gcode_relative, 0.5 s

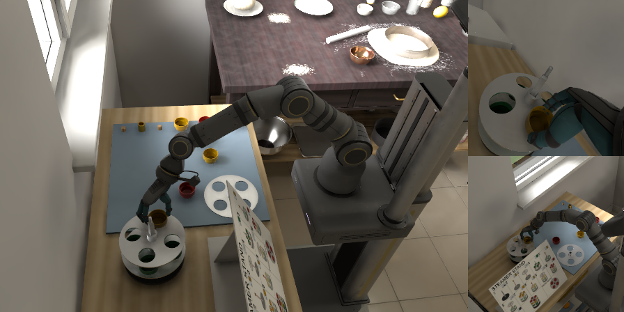R 621 109 126, -10 20 -98, 92 39 -1, 45, tips 13 10 105, 17 68 106, 4 68 106. Base. Camera 588 807 1095, -16 -68 -72, -99 15 8

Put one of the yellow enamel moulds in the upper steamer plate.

G91 G1 X0.0 Y0.4 Z-1.2 A0.0 B0.0 C0.0 S30.6
M100 (thumb) -0.6 -10.6 0.7
M100 (index) -0.1 5.3 0.4
M100 (middle) 0.3 4.6 0.9
